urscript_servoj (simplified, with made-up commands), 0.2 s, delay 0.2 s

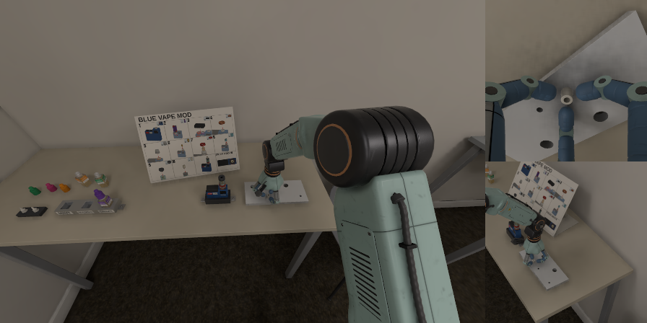R joints -9 32 95 -2 44 -11, 501 80 871, -1 0 -100, 93 36 -1, 25, tips 0 -20 132, 18 10 132, -17 10 133. Torso joints 246. Camera 57 207 1498, 73 -3 -69, -4 -100 0
servoj([-0.1518, 0.5587, 1.6613, -0.0327, 0.7702, -0.1990])
rq_move(211)
set_thumb([0.000, -0.020, 0.132])
set_index([0.018, 0.010, 0.132])
set_middle([-0.017, 0.010, 0.133])
set_torso([0.246])

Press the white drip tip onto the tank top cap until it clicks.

servoj([-0.1517, 0.5579, 1.6612, -0.0325, 0.7707, -0.1992])
rq_move(231)
set_thumb([0.000, -0.013, 0.133])
set_index([0.013, 0.007, 0.132])
set_middle([-0.012, 0.006, 0.133])
